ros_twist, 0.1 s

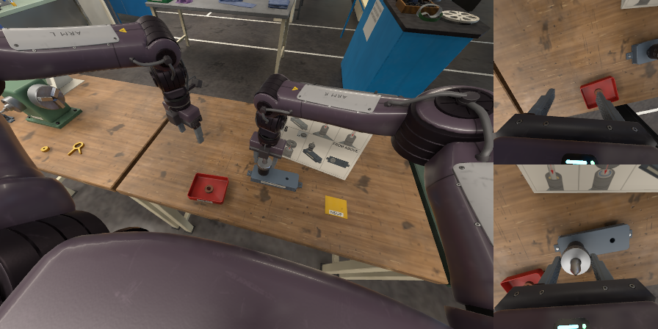R 492 51 960, 0 0 -100, -11 -99 0, 57. L 478 321 1048, 0 0 -100, -34 -94 0, 80. Base. Camera 125 21 1477, 54 15 -83, 26 -96 0

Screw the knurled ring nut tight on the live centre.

right_twist: {linear: {x: 0.001, y: 0.000, z: 0.004}, angular: {x: 0.00, y: 0.00, z: -0.02}}
right_gripper: {position: 0.068}
left_twist: {linear: {x: 0.000, y: 0.000, z: 0.000}, angular: {x: 0.00, y: 0.00, z: 0.00}}
left_gripper: {position: 0.080}
cmd_vel: {linear: {x: 0.000, y: 0.000}, angular: {z: 0.00}}
